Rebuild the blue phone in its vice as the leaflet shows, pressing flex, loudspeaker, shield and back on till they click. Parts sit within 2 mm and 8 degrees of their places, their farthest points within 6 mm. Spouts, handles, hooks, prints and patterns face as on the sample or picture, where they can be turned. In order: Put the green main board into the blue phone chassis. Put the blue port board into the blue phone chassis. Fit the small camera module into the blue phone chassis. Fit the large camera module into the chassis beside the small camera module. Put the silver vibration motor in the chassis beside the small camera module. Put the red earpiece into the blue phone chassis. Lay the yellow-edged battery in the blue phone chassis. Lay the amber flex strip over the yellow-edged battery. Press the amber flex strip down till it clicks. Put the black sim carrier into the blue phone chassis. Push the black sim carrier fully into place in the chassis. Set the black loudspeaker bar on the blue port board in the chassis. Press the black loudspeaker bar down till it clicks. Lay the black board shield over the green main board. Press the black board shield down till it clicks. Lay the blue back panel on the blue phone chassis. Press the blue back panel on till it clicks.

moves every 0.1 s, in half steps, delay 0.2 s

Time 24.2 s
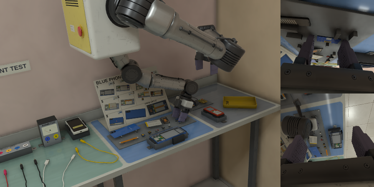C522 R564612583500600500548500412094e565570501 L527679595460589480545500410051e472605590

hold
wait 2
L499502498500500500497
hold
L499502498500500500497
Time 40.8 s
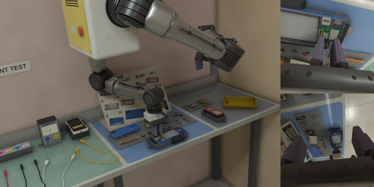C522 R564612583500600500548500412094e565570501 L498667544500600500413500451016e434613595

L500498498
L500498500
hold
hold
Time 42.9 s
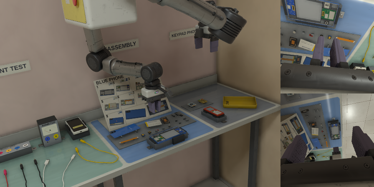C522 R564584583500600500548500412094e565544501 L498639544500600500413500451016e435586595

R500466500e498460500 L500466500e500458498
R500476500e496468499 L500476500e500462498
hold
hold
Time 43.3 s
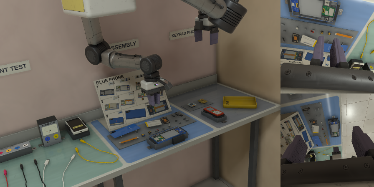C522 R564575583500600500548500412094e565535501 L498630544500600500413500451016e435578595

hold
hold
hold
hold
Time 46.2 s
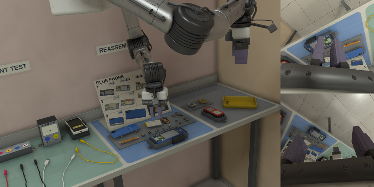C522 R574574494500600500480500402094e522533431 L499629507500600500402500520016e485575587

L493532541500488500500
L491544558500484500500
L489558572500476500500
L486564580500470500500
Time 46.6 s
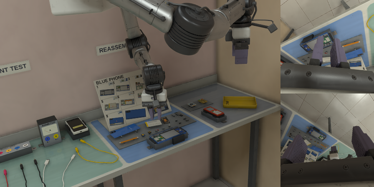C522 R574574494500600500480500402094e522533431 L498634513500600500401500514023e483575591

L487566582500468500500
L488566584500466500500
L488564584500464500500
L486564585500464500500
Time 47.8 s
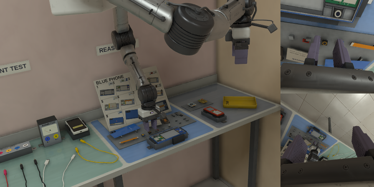C522 R574574494500600500480500402094e522533431 L490672561500600500412500453029e465568613

hold
hold
hold
hold
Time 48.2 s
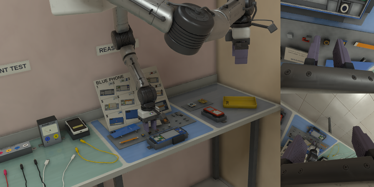C522 R574574494500600500480500402094e522533431 L490673563500600500412500452029e465568614

hold
L500510500499498498497
L500520500
L500522500
L501518502502500499497
L501512502
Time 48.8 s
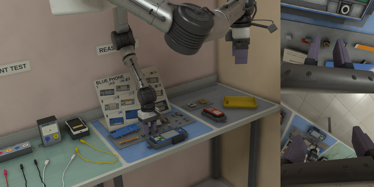C522 R574574494500600500480500402094e522533431 L490675563500600499413500452028e465569612

L499506498500500500497
hold
hold
L500500500500500500497
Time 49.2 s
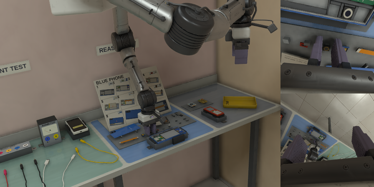C522 R574574494500600500480500402094e522533431 L490678563501600500413500452022e465570610

hold
L501500502500500500497
hold
L502500499500500500497
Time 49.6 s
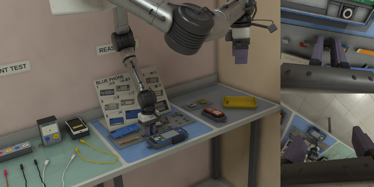C522 R574574494500600500480500402094e522533431 L490678563500600500413500452019e465570610

hold
L500500500500500500497
hold
hold
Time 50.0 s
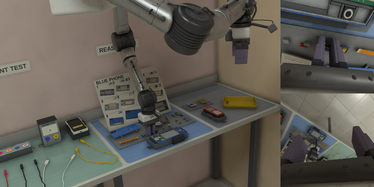C522 R574574494500600500480500402094e522533431 L490678563500600500413500452013e465570610

hold
L499494498
L501488497
L501480488
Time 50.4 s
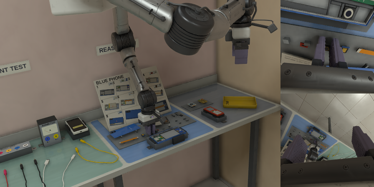C522 R574574494500600500480500402094e522533431 L490678563500600500413500452013e465570610

L505474473
L509468445
L512466425
L512478420
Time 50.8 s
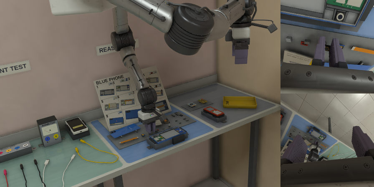C522 R574574494500600500480500402094e522533431 L491673559500600500413500452013e465569611

L512496434
L507508461
L502512481
L498512496
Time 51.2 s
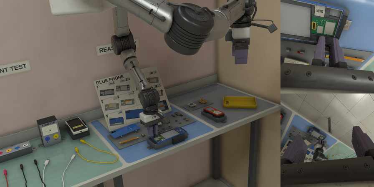C522 R574574494500600500480500402094e522533431 L493670544501600500413500452013e466572603

L502510499
hold
hold
hold
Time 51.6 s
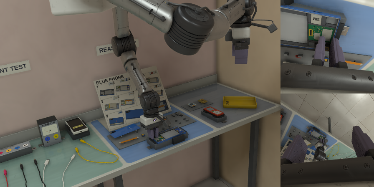C522 R574574494500600500480500402094e522533431 L493672543500600500413500452013e466573599

hold
hold
L500500500500500500505
hold
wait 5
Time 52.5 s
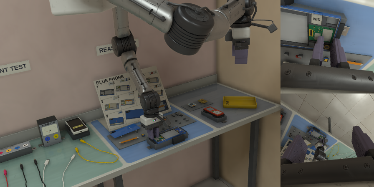C522 R574574494500600500480500402094e522533431 L493672543500600500413500452018e466573599

hold
L500494500500500500511
L501488502
L509480513
L522478531
L542486558
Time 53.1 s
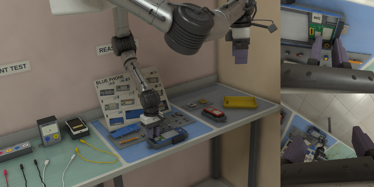C522 R574574494500600500480500402094e522533431 L494671543500600500413500452028e466573600

L556498577e539482552
L564508589
L564514589
L557518581
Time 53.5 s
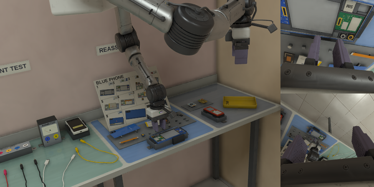C522 R574574494500600500480500402094e522533431 L503668556501600500412500452029e470570609

L550520571
L536516551
L522510531
L512506514
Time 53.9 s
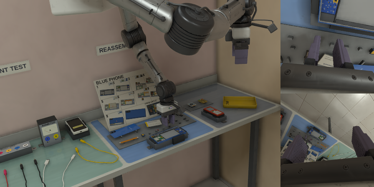C522 R574574494500600500480500402094e522533431 L514672572500600500413500452029e478567616

L506502508
hold
hold
hold
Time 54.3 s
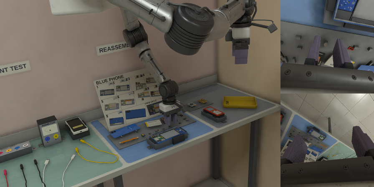C522 R574574494500600500480500402094e522533431 L517673576500600500413500452029e481566617

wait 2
L500512500500500500497
L500522500
L499522498
L499516498
L500510500
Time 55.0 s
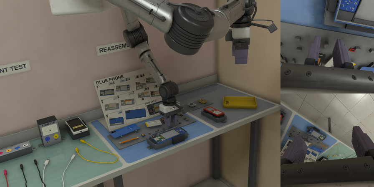C522 R574574494500600500480500402094e522533431 L517676576500600500413500452029e481567615

L500506500501500502497
L500504500
L500502500500500500497
hold
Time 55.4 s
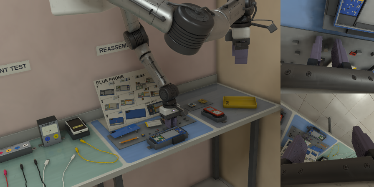C522 R574574494500600500480500402094e522533431 L517678576500600500413500452023e482568613

L500500500500500500497
L500500500
L500500500500500500497
hold
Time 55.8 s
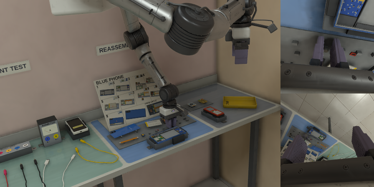C522 R574574494500600500480500402094e522533431 L517678576500600500413500452017e482568612

L499500498500500500497
hold
L500500500500500500497
hold
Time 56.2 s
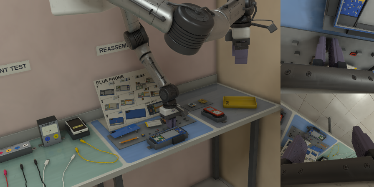C522 R574574494500600500480500402094e522533431 L517678575500600500413500452011e482568612

hold
hold
L500494500
L499486498
L494478487
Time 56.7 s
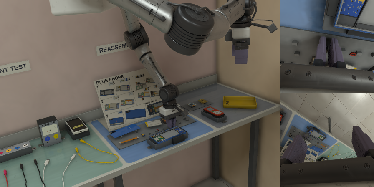C522 R574574494500600500480500402094e522533431 L517678576500600500413500452009e482568612

L486472471
L472468447
L460466424
L453474409
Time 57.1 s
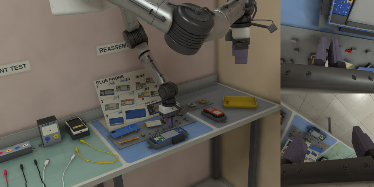C522 R574574494500600500480500402094e522533431 L515674573500600500413500452009e480567615

L452484406
L457500416
L465512433
L480518459
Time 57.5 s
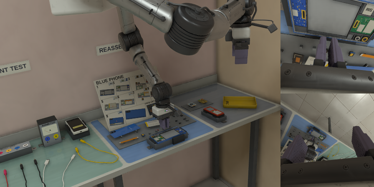C522 R574574494500600500480500402094e522533431 L506669555500600500413500452009e474570609

L491518482
L498514496
L500508500
L500504500
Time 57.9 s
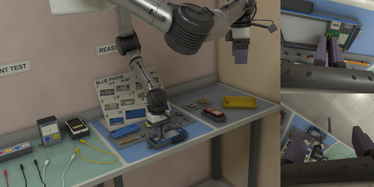C522 R574574494500600500480500402094e522533431 L501672545500600501413500451009e472573601

hold
hold
hold
hold
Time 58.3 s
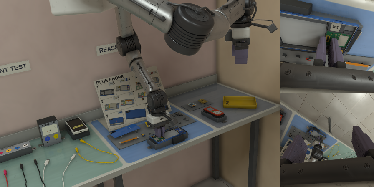C522 R574574494500600500480500402094e522533431 L501673545500600500413500452009e472573600

L500500500500500500506
hold
hold
hold
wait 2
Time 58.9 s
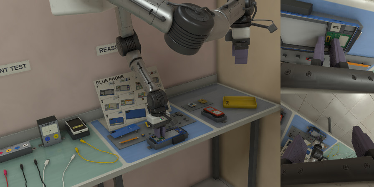C522 R574574494500600500480500402094e522533431 L501673545500600500413500452015e472573600

L500494500500500500512
L500488504501502502500
L497482521512506505500
L493482546523510511500
L489490577535514516500
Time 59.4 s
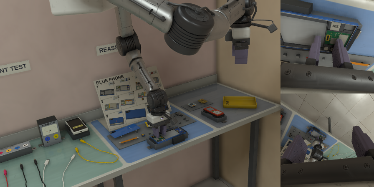C522 R574574494500600500480500402094e522533431 L501671546499600501412500452027e472573602

L486504603541518520500
L487518605540516518500
L488526590533514513500
L492522562521508507500
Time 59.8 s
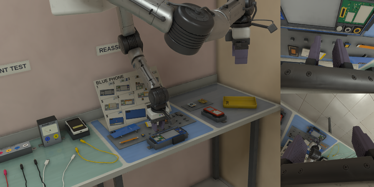C522 R574574494500600500480500402094e522533431 L499670560490597523408500461027e475572605

L497516535511504504500
L499510516505502502500
L499506507
hold
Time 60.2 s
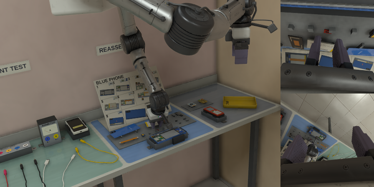C522 R574574494500600500480500402094e522533431 L497674575486591540406500467027e477572604

hold
L500500500
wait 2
L498510501500500500497
L498518501500498500496
